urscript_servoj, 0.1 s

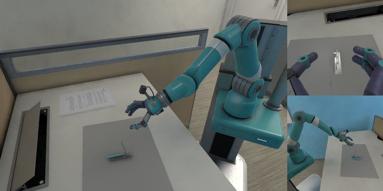R joints 37 25 108 62 -20 48, 471 -378 201, 50 -69 -53, -81 -59 0, 60, tips 0 -38 116, 10 37 116, -10 36 116. Torso joints 456. Camera 914 -136 657, -75 -32 -57, -40 92 1
servoj([0.6425, 0.4346, 1.8775, 1.0826, -0.3461, 0.8447])
rq_move(110)
set_thumb([0.000, -0.038, 0.116])
set_index([0.010, 0.037, 0.116])
set_middle([-0.010, 0.036, 0.116])
set_torso([0.456])

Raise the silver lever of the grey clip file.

halt
